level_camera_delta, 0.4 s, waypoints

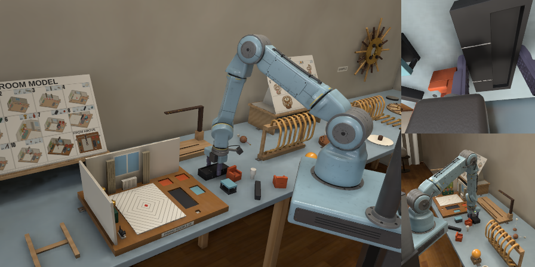R 119 699 1213, 0 100 0, -61 0 79, 56. Base. Camera 702, 3 40 92, 100 -7 0

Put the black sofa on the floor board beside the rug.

R500500500500500500490 B500500500
